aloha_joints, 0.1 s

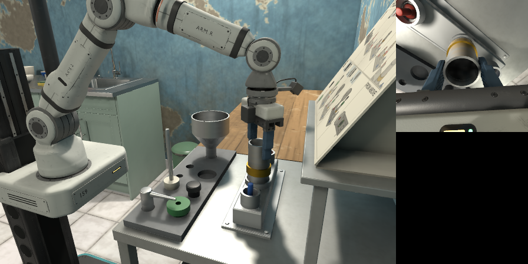R joints -6 36 78 0 66 -36, 675 64 144, 0 0 -100, 67 -74 0, 54. Torso joints 470. Camera 774 -539 417, -37 86 -35, 92 38 -4
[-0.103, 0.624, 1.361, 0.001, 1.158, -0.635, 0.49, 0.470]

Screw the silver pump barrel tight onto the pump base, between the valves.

[-0.103, 0.625, 1.361, 0.002, 1.157, -0.130, 0.42, 0.470]
